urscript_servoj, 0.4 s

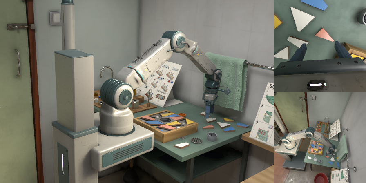R joints 2 53 -5 77 5 51 -120, 676 -55 80, -1 0 -100, -93 -36 1, 81. Torso joints 507. Base. Camera -771 -1030 717, 65 70 -29, 74 -67 3
servoj([0.0316, 0.9254, -0.0933, 1.3367, 0.0917, 0.8889, -2.0860])
rq_move(67)
set_torso([0.507])
set_base([0.000, 0.000, 0.0000])

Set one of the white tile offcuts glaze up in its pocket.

servoj([0.1059, 1.1612, -0.0865, 0.9504, 0.0904, 1.0296, -2.1526])
set_base([0.000, 0.000, 0.0002])
